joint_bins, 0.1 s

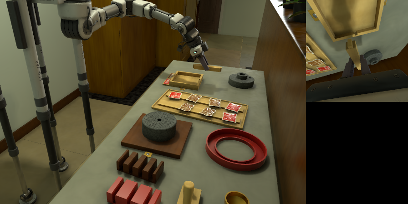R joints -85 98 97 110 -73 -58 144, 759 270 106, 50 14 -86, -9 99 11, 19. Torso joints 562. Base. Camera 908 -909 522, -30 83 -47, 94 34 2

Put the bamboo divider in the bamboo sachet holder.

116 131 130 140 130 132 130 0 128 128 128 128
